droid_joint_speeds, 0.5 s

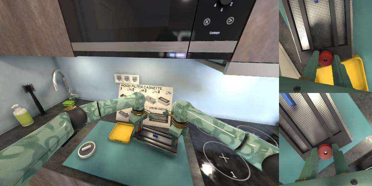R joints 76 18 -73 81 111 -122 -141, 518 -85 78, 0 -2 -100, 88 -48 1, 26. L joints 83 22 -82 73 114 -110 144, 553 131 78, 0 0 -100, -85 52 0, 26. Torso joints 380. Base. Camera 141 22 537, 87 22 -45, 24 -97 0

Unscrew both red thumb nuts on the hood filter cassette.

[0.00, 0.00, 0.00, -0.01, 0.00, 0.00, -0.02, 0.65, 0.00, 0.00, 0.01, 0.00, 0.00, 0.00, 0.00, 0.65, 0.000, 0.000, 0.000, 0.000]
